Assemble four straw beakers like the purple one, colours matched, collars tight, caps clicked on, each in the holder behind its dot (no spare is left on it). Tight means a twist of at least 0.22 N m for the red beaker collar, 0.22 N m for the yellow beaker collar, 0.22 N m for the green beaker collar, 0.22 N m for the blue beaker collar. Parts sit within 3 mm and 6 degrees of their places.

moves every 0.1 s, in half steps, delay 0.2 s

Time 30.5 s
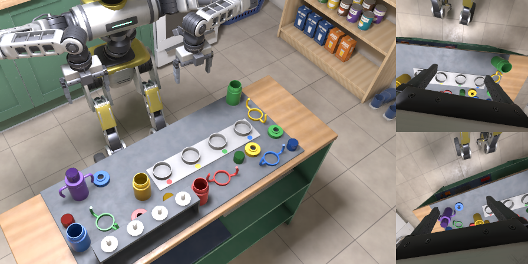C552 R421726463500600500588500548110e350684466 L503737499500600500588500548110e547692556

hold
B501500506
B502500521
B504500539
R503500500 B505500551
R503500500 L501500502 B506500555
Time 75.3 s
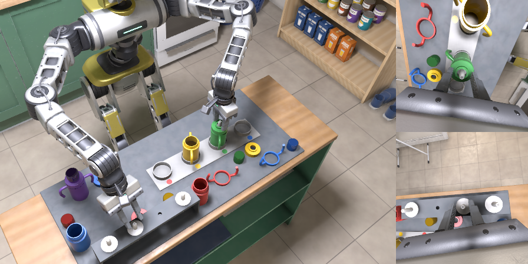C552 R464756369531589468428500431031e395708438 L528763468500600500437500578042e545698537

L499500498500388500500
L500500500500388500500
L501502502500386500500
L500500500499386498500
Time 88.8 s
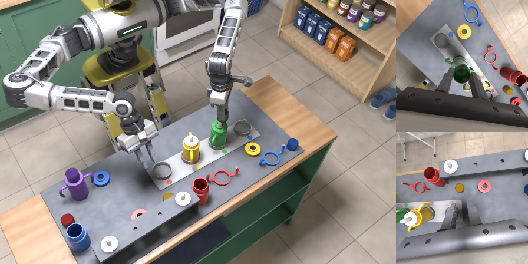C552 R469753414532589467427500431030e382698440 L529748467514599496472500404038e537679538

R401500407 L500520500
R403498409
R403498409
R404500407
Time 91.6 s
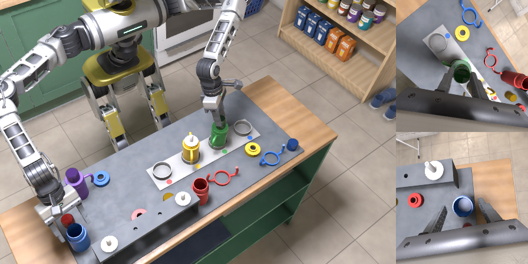C552 R421768367531589467427500431074e364710444 L528758468526595485472492404038e537679538

R500518500499500498460 L498512504
R500508500500500500460 L498518501
R500508500501500502490 L500522500
R500508500501500502490 L500528500
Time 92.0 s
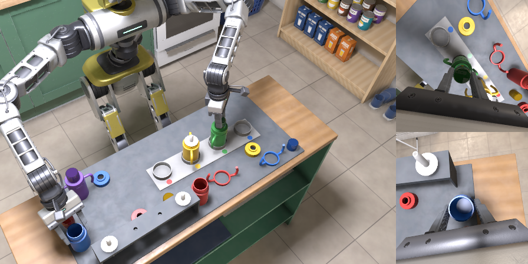C552 R421775367532589466427500431057e364713444 L528760468513599496472499404038e539684536

R500508500501498502490
R500504500
R500490500 L500512500e496498498
R501466502 L501500502
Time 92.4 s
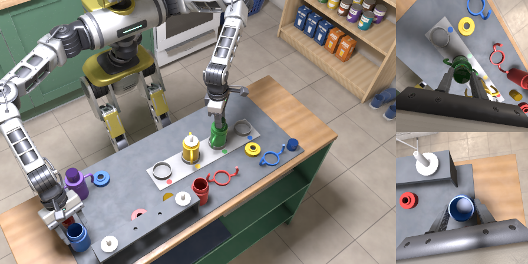C552 R421775367532589466428499431057e364713444 L528760467514599495472499404038e539684536

R514430512500498500500 L500494503501490502500
R534402530500494500500 L500494503500482500500
R562390553502486499500e500460503 L500496500500488500500
R587392572502480499500e508456501 L500502500500496500500
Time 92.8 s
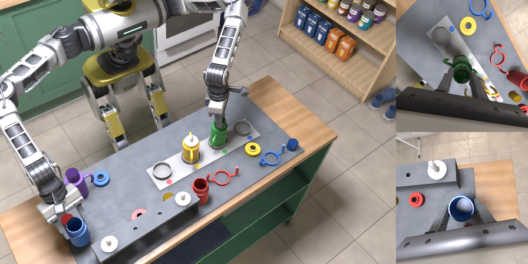C552 R423765369532589467429499430057e363711444 L528760468513599497477500403038e538683536

R602398585500478500500e520458497
R605406591500476500500e532458492 L501502502500500500514
R606434592500476500500 L500500500
R606464589500476500500
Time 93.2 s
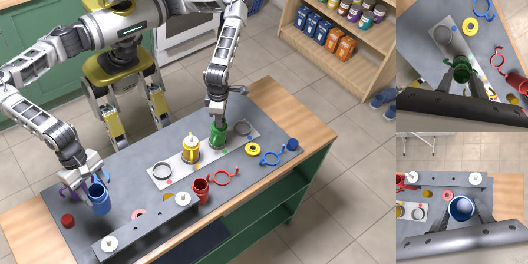C552 R439744383535589471438499422057e365702445 L528760468513599497481500402038e538683536

R606486589502476499500
R605498591502476499500 L500498500
R605502591500476500500 L500482500
R605500591500476500500e572480491 L501464502
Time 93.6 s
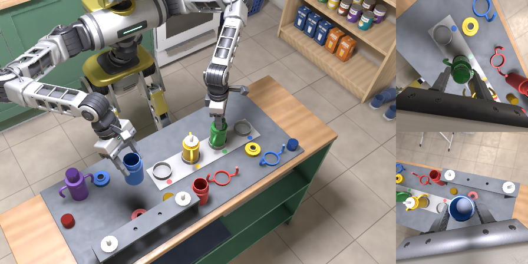C552 R465734406540589479455499411057e374696443 L528760468513599498481500402052e538683536

R605500591502476499500e580478495 L511456504500502500500
R603500589502478499500 L525458509501506502500
R603500589500478500500 L558474518502516503500
R603500589500476500500 L591490528504524505500
